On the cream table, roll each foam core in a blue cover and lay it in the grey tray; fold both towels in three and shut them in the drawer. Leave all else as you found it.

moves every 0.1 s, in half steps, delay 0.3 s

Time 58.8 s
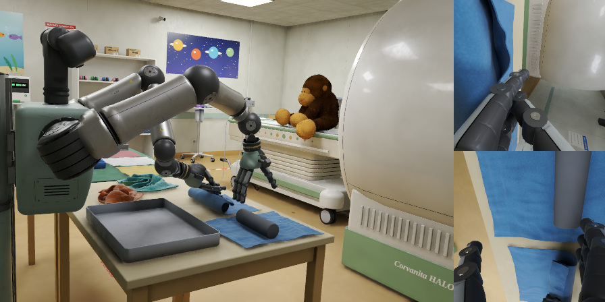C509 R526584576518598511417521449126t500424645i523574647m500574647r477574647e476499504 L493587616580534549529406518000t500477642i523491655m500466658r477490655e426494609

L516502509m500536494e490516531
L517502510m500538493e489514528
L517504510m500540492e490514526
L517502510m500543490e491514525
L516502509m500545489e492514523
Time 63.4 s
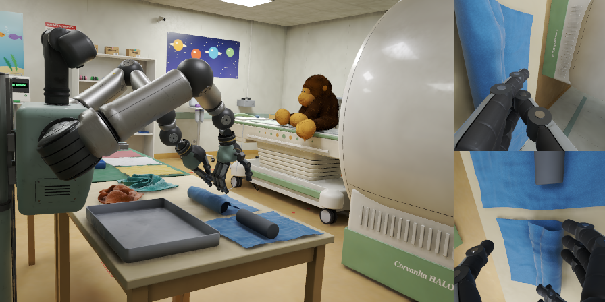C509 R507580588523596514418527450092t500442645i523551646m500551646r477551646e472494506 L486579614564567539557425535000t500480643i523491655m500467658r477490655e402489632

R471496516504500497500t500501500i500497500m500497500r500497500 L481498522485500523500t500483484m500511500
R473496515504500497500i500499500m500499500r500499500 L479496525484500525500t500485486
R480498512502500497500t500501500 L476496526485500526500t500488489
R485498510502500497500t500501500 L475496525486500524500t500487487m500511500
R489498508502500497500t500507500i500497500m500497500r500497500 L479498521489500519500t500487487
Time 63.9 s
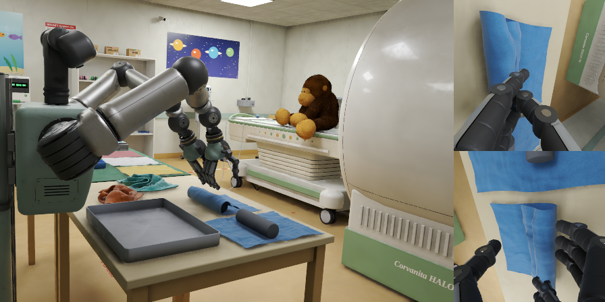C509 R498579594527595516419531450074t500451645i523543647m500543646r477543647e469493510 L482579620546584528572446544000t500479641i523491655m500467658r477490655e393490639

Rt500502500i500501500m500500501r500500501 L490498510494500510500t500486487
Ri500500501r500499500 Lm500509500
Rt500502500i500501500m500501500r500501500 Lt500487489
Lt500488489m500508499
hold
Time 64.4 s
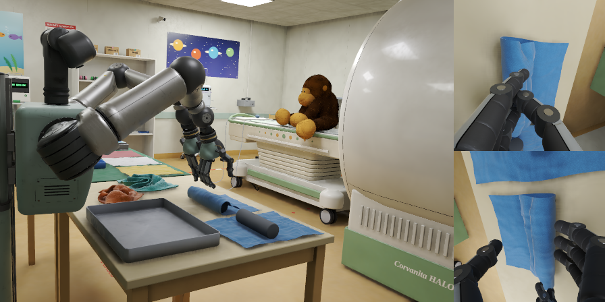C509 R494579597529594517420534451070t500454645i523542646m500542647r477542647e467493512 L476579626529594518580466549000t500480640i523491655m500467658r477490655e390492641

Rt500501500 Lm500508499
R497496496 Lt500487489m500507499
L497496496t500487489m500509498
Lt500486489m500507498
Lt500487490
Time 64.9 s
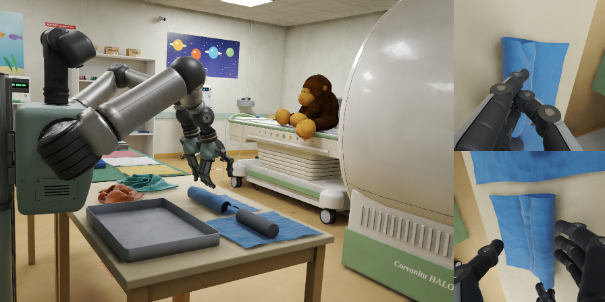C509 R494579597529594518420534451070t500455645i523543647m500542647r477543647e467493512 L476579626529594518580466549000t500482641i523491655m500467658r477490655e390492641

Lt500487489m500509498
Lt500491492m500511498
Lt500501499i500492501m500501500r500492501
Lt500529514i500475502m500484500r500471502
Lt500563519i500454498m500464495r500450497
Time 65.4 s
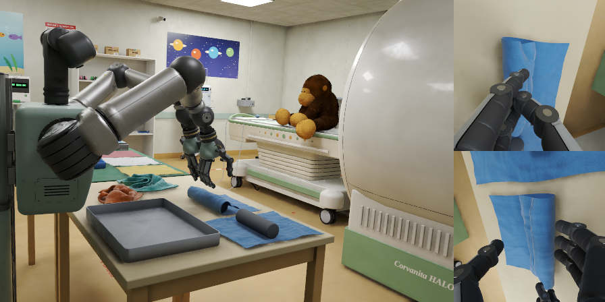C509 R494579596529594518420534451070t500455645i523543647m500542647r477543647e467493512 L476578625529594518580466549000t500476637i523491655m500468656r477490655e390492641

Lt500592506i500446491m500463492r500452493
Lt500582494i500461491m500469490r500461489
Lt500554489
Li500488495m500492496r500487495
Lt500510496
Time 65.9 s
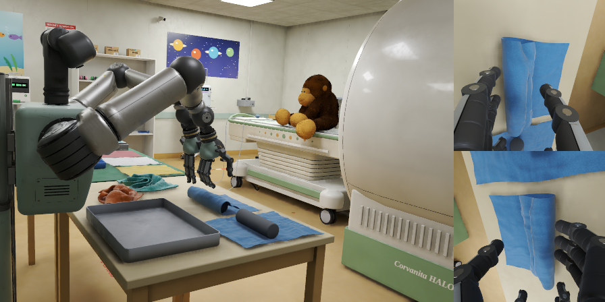C509 R494579596529594518420534451070t500455645i523543647m500542647r477543647e467493512 L476578625529594518580466549087t500539655i523444653m500435652r477444653e390492641

R499500497 Lt500502499i500497498m500502500r500500499
R501506498 L501506498t500496500i500503499m500506500r500505500
R501514498499500502500 L501514498t500491500i500507500m500509500r500508500
R501518498 L500518500499500502500t500489500i500510500m500511500r500509500
R500520500499500502500 L500520500t500491499i500510500m500510500r500510500
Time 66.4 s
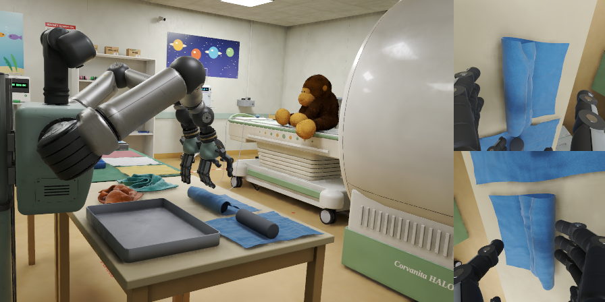C509 R494579597529594518420534451070t500455645i523543647m500542647r477543647e467493512 L476579625529594518580466549126t500577645i523427647m500425647r477428647e390492641

R500518500 L501518498499500502500t500492499i500511499m500510499r500511499
R501518498499500502500 L499516497499500502500t500493499i500510499m500510499r500510499
R499518497 L499516497499500502500t500493500i500511500m500510500r500510500
R499518497501500503500 L501518498499500502500t500493500i500511500m500511500r500510500
R501518498 L501518498499500502500t500492499i500506500m500511500r500506500
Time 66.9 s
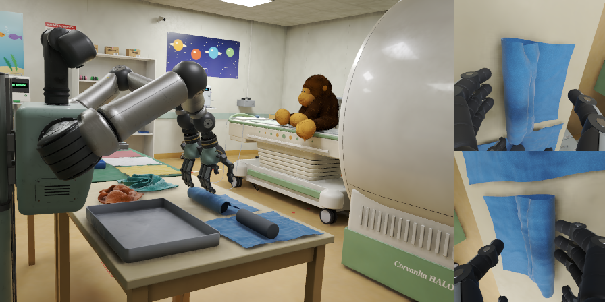C509 R495584597528595516419532451070t500455645i523543647m500542647r477543647e468496514 L477584626528595517581468549103t500563645i523443647m500442647r477444647e392494642

R501518498499500502500 L499516497499500502500t500491499i500505500m500505500r500505500
R499518497 L499516497499500502500t500491500i500504500m500504500r500504500
R499516497499500502500 L498516499t500496500i500501500m500501500r500501500
R499516497499500502500 L499516497499500502500i500503500m500504500r500503500e510520508
R498516499499500502500 L499516497t500501500i500501500m500501500r500501500e510526510
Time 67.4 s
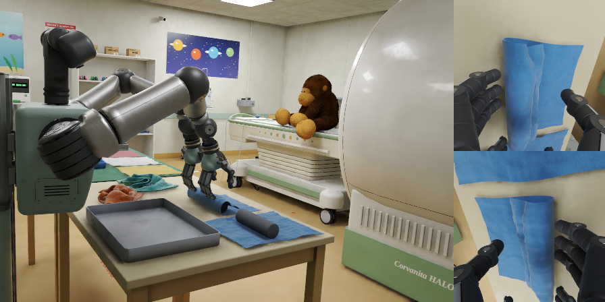C509 R495590597526595516419530450070t500455645i523543647m500542647r477543647e469499515 L477589626526595516581470550080t500552645i523454646m500455647r477454647e394496643

R498516499499500502500 L501516498499500502500t500497500m500501500
R499516497499500502500 L498516499499500502500t500498500i500501500
R500516496499500502500 L499516497t500493500i500503500m500503500r500503500
R499516497 L497516496499500502500t500499500i500500501m500499500r500501500
R497516496499500502500 L497514496m500499500
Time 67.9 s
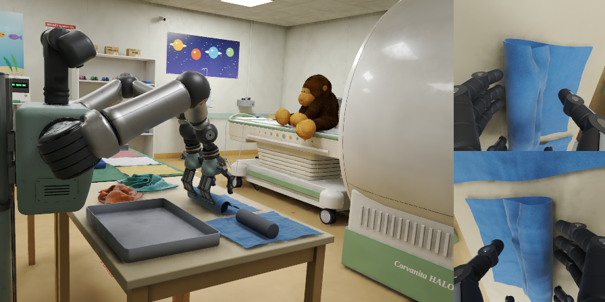C509 R495595597524596515418528450070t500455645i523543647m500542647r477543647e470502516 L477594626524596515582472550074t500549645i523457646m500457647r477456647e396501644

R497516496 L499514497499500502500t500498500i500499500m500499500
R499514497 L499514497t500498500
R499514497499500502500 L497516496499500502500
hold
R497502498
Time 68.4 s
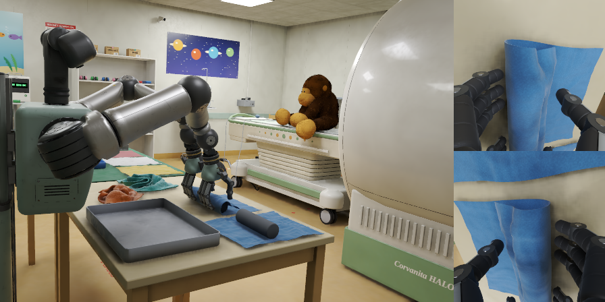C509 R495600597523596514418527450070t500455645i523543647m500542647r477543647e471505517 L477599626523596514582473550071t500546645i523457647m500457647r477458647e398503645

hold
hold
R499498497t500501500i500499500m500499500r500499500 Lt500499500i500501500m500501500r500501500
Rt500505500i500495500m500495500r500495500 Lt500495500i500505500m500505500r500505500
hold
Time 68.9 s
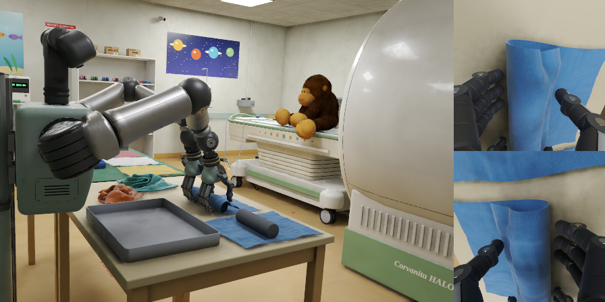C509 R495601597522597513418526450070t500455645i523543647m500542647r477543647e471506518 L477601626522597513582474550070t500545645i523457647m500457647r477458647e398504645

Rt500505500i500495500m500495500r500495500 Lt500495500i500505500m500505500r500505500
Rt500505500i500495500m500495500r500495500 Lt500495500i500505500m500505500r500505500
Rt500505500i500495500m500495500r500495500 Lt500495500i500505500m500505500r500505500
Rt500505500i500495500m500495500r500495500 Lt500495500i500505500m500505500r500505500
Rt500505500i500495500m500495500r500495500 Lt500495500i500505500m500505500r500505500
Rt500505500i500495500m500495500r500495500 Lt500495500i500505500m500505500r500505500
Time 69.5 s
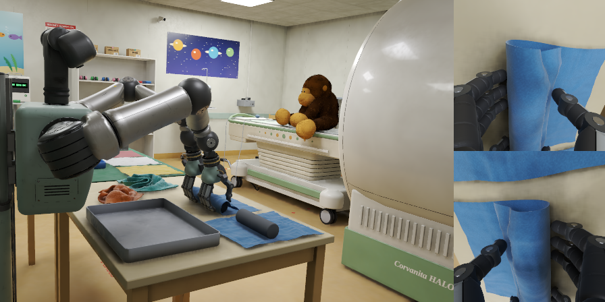C509 R495601597522597513418526449059t500460645i523537647m500537647r477537647e471506518 L477601626522597513582474550060t500540645i523463647m500463647r477463647e398504645

Rt500505500i500495500m500495500r500495500 Lt500495500i500505500m500505500r500505500
Ri500495500m500495500r500494500 Lt500495500i500505500m500505500r500505500
Rt500501500i500495500m500494500 Lt500499500i500505500m500505500r500506500
Ri500494500r500494500 Li500505500m500506500
Rt500501499i500494499m500494499r500493499 Li500505499r500506499
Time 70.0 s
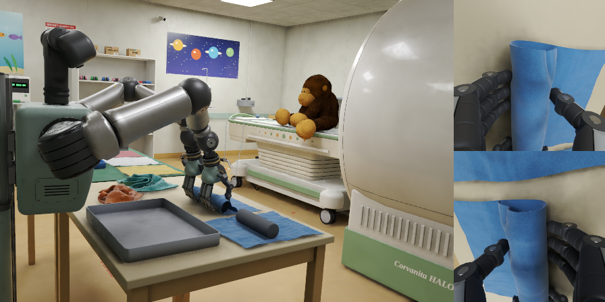C509 R495601597522597513418526449050t500464645i523531647m500532647r477532647e471506518 L477601626522597513583474550050t500536645i523470647m500468647r477468647e398504645

Rt500501499i500494499m500493499r500493499 Lt500499499i500506500m500506499r500506499
Rt500501499i500494499r500493499 Lt500499499m500507499r500506499
Rt500501500i500494500m500494500 Lt500499499i500505500
Rt500501500i500494500m500494500r500494500 Lt500500499i500505500m500506500r500506500
Rt500501500i500494500m500494500r500494500 Li500506500m500506500
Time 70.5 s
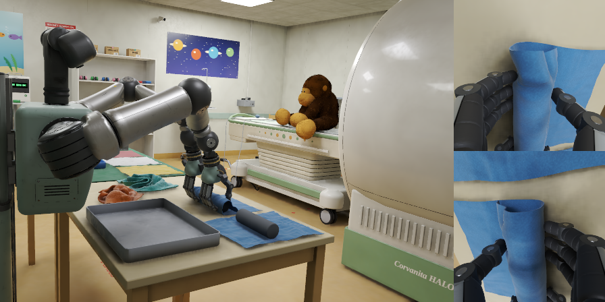C509 R495601597522597513418526449050t500460645i523527647m500528647r477528647e471506518 L477601626522597513582474550050t500539646i523476647m500471647r477471647e398504645

Rt500500499i500493499m500493499r500493499 Lt500499500i500506500m500506500r500506500
Ri500493499m500492499r500492499 Lt500499500i500506499m500507499r500506499
Rt500501500i500493499 Lt500499500i500506499m500507499r500507499
Rt500501500i500493499m500493499r500493499 Lt500499500i500506499m500507499r500507499
Rt500501500i500493499m500493499r500493499 Lt500499500i500505500m500507499
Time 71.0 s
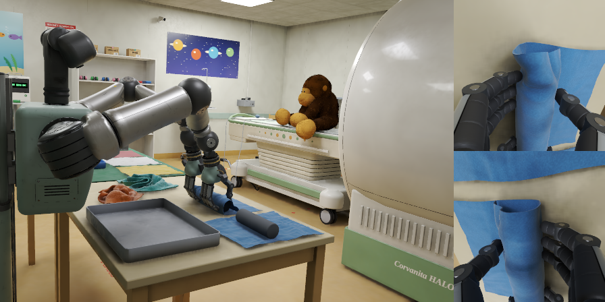C509 R495601597522597513418526449050t500455645i523523648m500523648r477523648e471506518 L477601626522597513582474550050t500544645i523482647m500476647r477476647e398504645

Rt500501500i500493499m500493499r500493499 Lt500499500i500505500m500507499r500506499
Ri500493499m500493499r500493499 Lt500499500i500505500m500507499r500506499
Ri500493499m500493499r500493499 Lt500499500i500506499r500506499
Rt500503500i500493499m500493499r500493499 Li500506499m500507499
Ri500493499m500493499r500493499 Li500506500r500506500
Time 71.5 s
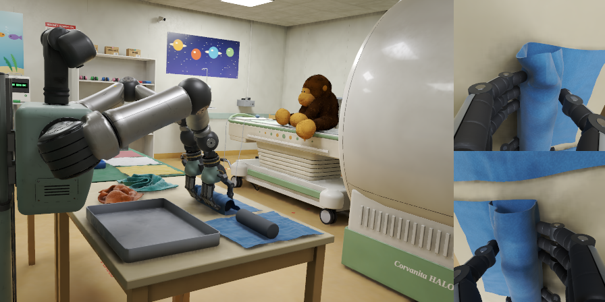C509 R495601597522597513418526449050t500450644i523517647m500517647r477518647e471506518 L477601626522597513582474550050t500549645i523488647m500481647r477481647e398504645

Ri500493499m500493499r500493499 Li500505500m500506499
Rt500505501i500493499m500493499r500492499 Lt500496500i500506499m500507499r500506499
Ri500492499m500492499r500492499 Li500505499m500507499r500507499
Rt500505501i500492499m500492499r500491499 Lm500507499r500508499
Ri500491498m500491498r500491498 Lt500495501m500508499
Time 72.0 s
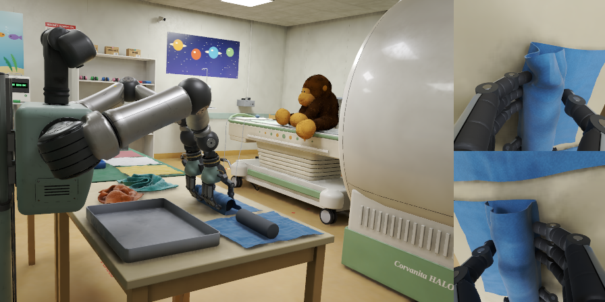C509 R495601597522597513418526449049t500446644i523513648m500513648r477514648e471506518 L477601626522597514582474550050t500552645i523495647m500485647r477485648e398504645

Ri500490498m500490498r500495498 Lm500508499r500504499
Ri500495498m500495498r500494498 Lt500494501m500509499
Rt500511501i500494497m500494497r500493497 Lt500491501m500505498r500505498
Rt500512501 Lt500490501i500502499m500505497r500506498
hold
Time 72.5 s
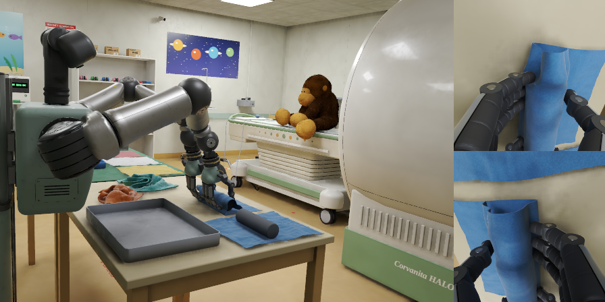C509 R495601597522597513418526449049t500443644i523509649m500509649r477510649e471506518 L477601626522597513582474550049t500556644i523499647m500488648r477489648e398504645

hold
hold
Lt500494501i500500501m500506499r500503499
Lm500508499
Lm500509498
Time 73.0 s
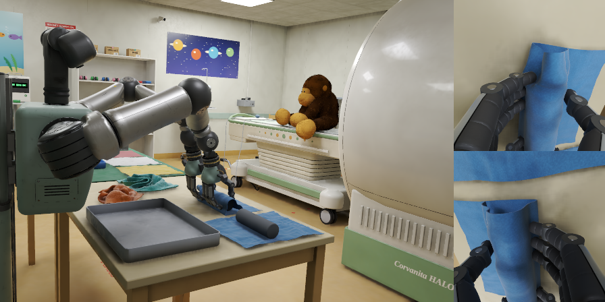C509 R495601597522597513418526449049t500443644i523508648m500509648r477509648e471506518 L477601626522597513582474550049t500556644i523500646m500488648r477489648e398504645

Lt500492500i500501499m500505497r500504498
Lt500489500i500502499m500506497r500505498
hold
hold
Lt500490501
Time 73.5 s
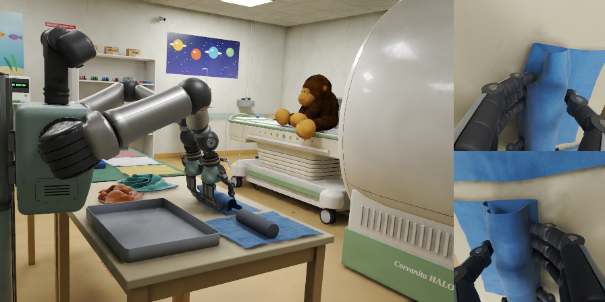C509 R495601597522597513418526449049t500443644i523508648m500509648r477509648e471506518 L477601626522597513582474550049t500556645i523500647m500489649r477489648e398504645

hold
R497492496501500503500 L497494496499500502500
R496484495499500506500 L496484495498500503500
R492480493497502505500 L492478493497500505500
R490480492497502505500 L490480492496500507500
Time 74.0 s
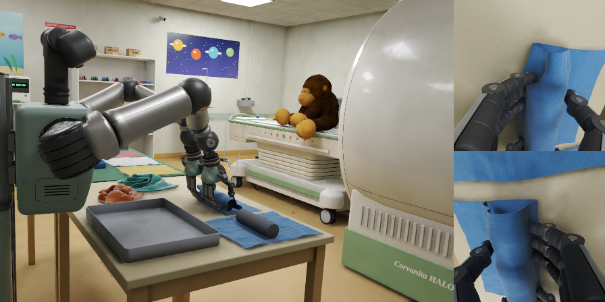C509 R495601597522597513418526449049t500443644i523508648m500509648r477509648e471506518 L477601626522597513582474550049t500556644i523501646m500489648r477489648e398504645

R490480492496500507500 L490482492496500507500
R491482491496500507500 L491482491496500507500
R489486491495500509500 L489486491496500507500
R487488490495500509500 L487488490495500509500
R487488490493502508500 L487488490494500510500
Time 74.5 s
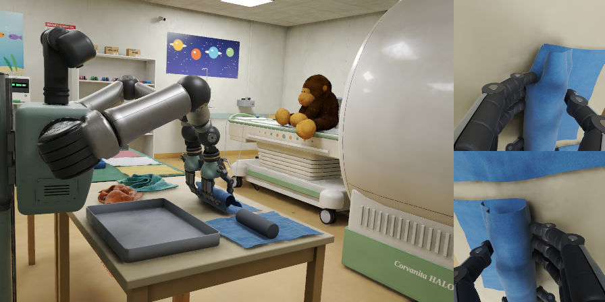C509 R493597596517598511417520449049t500443644i523508648m500509648r477509648e470504517 L475597625517598510584480551049t500556644i523501646m500489648r477489648e398502644

R485488489494502510500 L487488490494500510500
R485490489494500510500 L485490489495500509500
R484490487494500510500 L484490487495500509500
R482492488494500510500 L483492486494500510500
R482494488494500510500 L482492488494500510500
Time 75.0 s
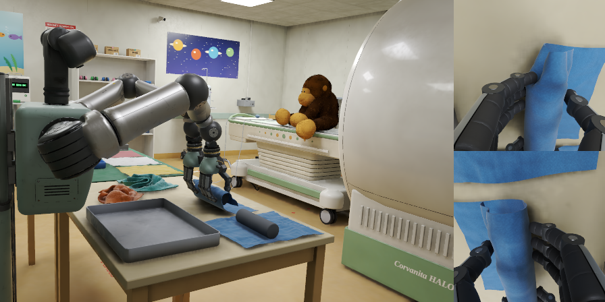C509 R490594594509599505415510448049t500443644i523508648m500509648r477509648e469503518 L472594623509599505585490552049t500556644i523501646m500489648r477489648e399501643

R485496489 L485494489496500507500
R492496493
R497496496499500502500
R499498497
hold
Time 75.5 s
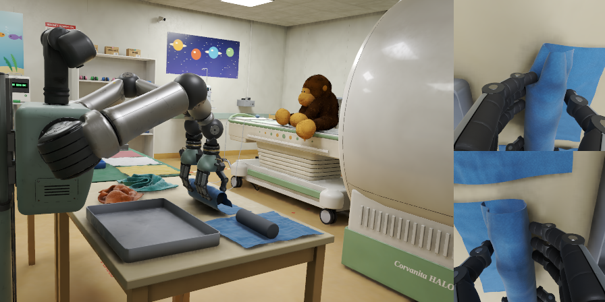C509 R486593591500600501415501448048t500443644i523508648m500509648r477509648e468503519 L468592620500600500586500552049t500556644i523501646m500489648r477489648e399500642

hold
hold
Le504492493
Le504476484
L500498496e504464477
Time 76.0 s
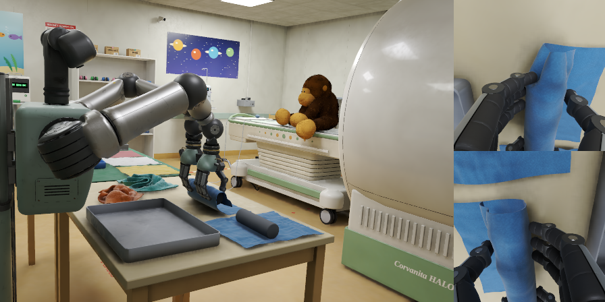C509 R485593591500600500415500448048t500443644i523508648m500509648r477509648e468503519 L467592620500600500586500552049t500556644i523501646m500489648r477489648e399500642

Le505460471
Le504462468
L499498497e504464468
Re493494505 Le506468469
Re485484506
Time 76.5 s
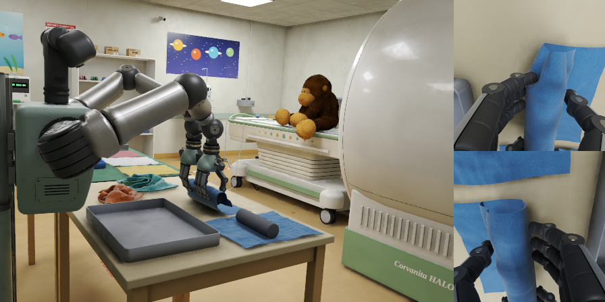C509 R486593591500600500415500448048t500443644i523508648m500509648r477509648e468503519 L467592620500600500585500552049t500556644i523501646m500489648r477489648e399493638

Re481478505
Re479476504
R497498498500500500500e481480505 L497498496499500502500
R489494491497500505500e484488507 L489492491496500507500
R478490486493500512500 L479488484491500511500
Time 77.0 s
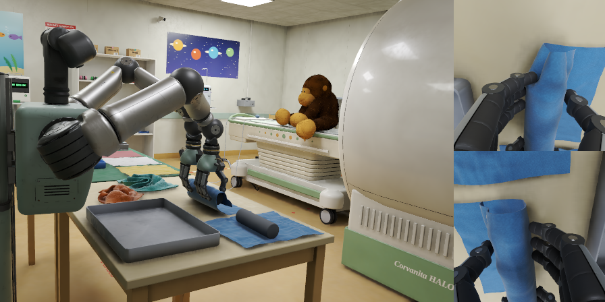C509 R485593591500600500415500448048t500443644i523508648m500509648r477509648e466500520 L467592620500600500585500552049t500556644i523501646m500489648r477489648e399486632

R474488481491500516500 L474488481489500515500
R472492480490500517500 L474490481490500517500e513496489
R472496480488500518500 L472494480490500517500e517498486
R470498479488500518500 L470498479489500519500e517502491
R470500481488500518500 L470502481488500518500e518502487
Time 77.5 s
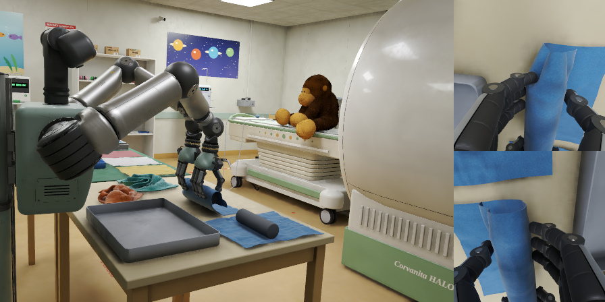C509 R481591588491599495415489448048t500443644i523508648m500509648r477509648e462496520 L463590617491599494585511552049t500556644i523501646m500489648r477489648e399486632

R473504483489500519500 L474502481488500518500
R482510488492500514500 L484508489492500514500
R494516494495500509500 L498514495496500507500e524522502
R500518500497500505500 L503516499498500503500e521526507
R503516502 L504516500498500503500e519526506
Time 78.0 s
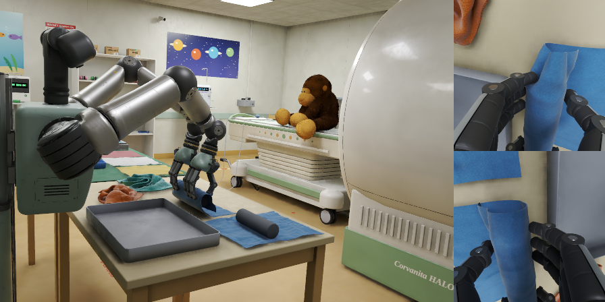C509 R473591584474595484419469450048t500443644i523508648m500509648r477509648e461498524 L455591613474595484581530549049t500556644i523501646m500489648r477489648e403486629

R505512503499500502500 L508512502e519522504
R508508502 L510508503e518520501
R510504506 L513504505500500500500e519518499
R510504506500500500500 L513504505e520518497
R510504506 L513504505e520518497
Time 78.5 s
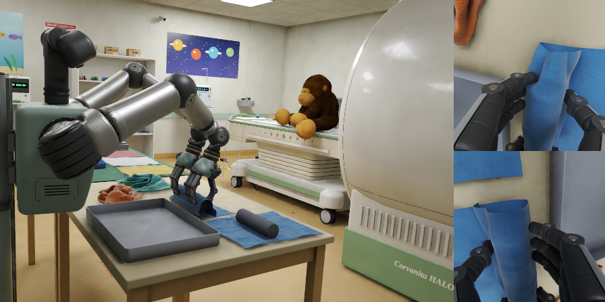C509 R474596584470594482420465451048t500443644i523508648m500509648r477509648e460503527 L456595613471594482580534549049t500556644i523501646m500488648r477489648e407491630

R499498497 L499498497e505502498
hold
hold
R497498496
hold
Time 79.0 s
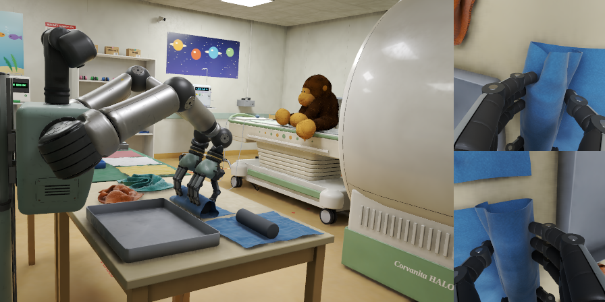C509 R476597586470593481420464451048t500443644i523508648m500509648r477509648e459505530 L458596615470594482580535548049t500556644i523501646m500488648r477489648e410494631

hold
hold
hold
R501500498503502502500 L503500499497498498500
R504502500508504502500 L505504503494496494500e496520519
R508504502508502502500 L507506504496496495500
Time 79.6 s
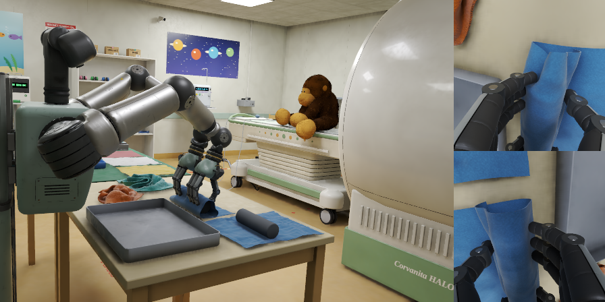C509 R476596585470594482420465451048t500443644i523508648m500509648r477509648e459505529 L458596615470594482580535549049t500556644i523501646m500488648r477489648e409493631

R508502502506500501500 L507504504497498496500e502522513
R506502501 L507502504e506522510
R506502501503502499500 L507502504e509518505
R508502502503502499500 L510502503499498497500e510516503
R510502503 L510502503e510516503
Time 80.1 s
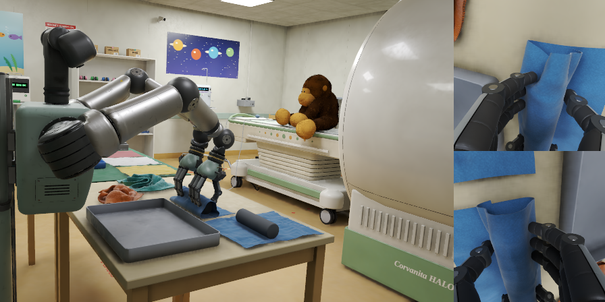C509 R478597586468594486420466451047t500443644i523508647m500508648r477508648e463506527 L460597616474594478580534549049t500555645i523501646m500488648r477489648e408497634

R510502503503500499500 L509500505
R507500504 L507500504
R504500500 L504500500
L501500498
hold
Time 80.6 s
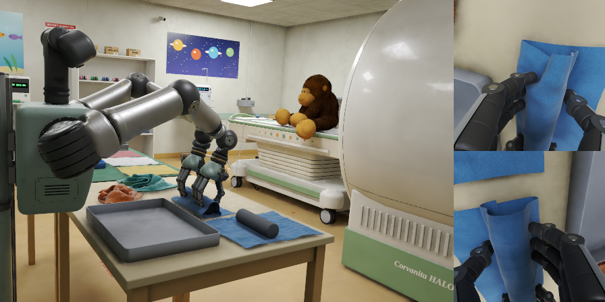C509 R481598588469594488419467451047t500443644i523507647m500508648r477508648e463507528 L463598617475594477581533549049t500555645i523501646m500488649r477489648e409500636

R499500497
Ri500496499m500496499r500496499 Li500500499m500506497r500505498
Rt500508501i500509502m500508501r500508501 Lt500494501i500486503m500494500r500493501
Rt500501501i500529503m500529502r500528502 Lt500500501i500462504m500476501r500475502
R499500497502500501500t500496501i500544500m500544500r500543500 Lt500506500i500448501m500460499r500459499
Rm500536499 Li500460499m500466499r500465499
